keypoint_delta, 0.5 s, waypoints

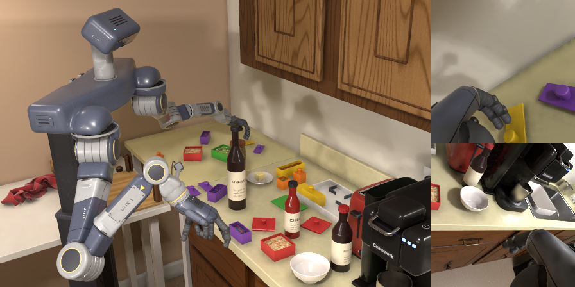R -64 772 1163, 0 100 0, 98 0 -21, 96, tips 15 -12 123, 23 106 124, 6 106 125, -10 40 66, -22 39 60. L 83 937 2253, 14 98 11, -77 18 -61, 28, tips 15 -25 124, 24 -68 125, 6 -68 125, -10 -40 66, -22 -39 59. Base. Camera 971, -2 39 92, 100 5 0

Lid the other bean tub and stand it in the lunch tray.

R500500500499500500499500500t500500500i500500500m500500500r500500500l500500500 L500504500503499502496501497t500500500i500500500m500500500r500500499l500500500 B500500500
